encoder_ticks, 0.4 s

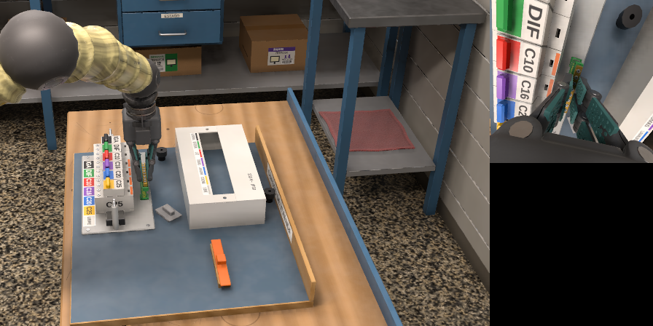R joints 126 24 42 101 -59 -57 -18, 749 -96 74, 0 -1 -100, 95 -30 1, 8. Torso joints 604. Camera 259 -1454 1050, 40 73 -55, 89 -46 4
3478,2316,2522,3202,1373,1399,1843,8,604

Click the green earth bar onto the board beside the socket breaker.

3476,2314,2519,3203,1371,1402,1845,0,604
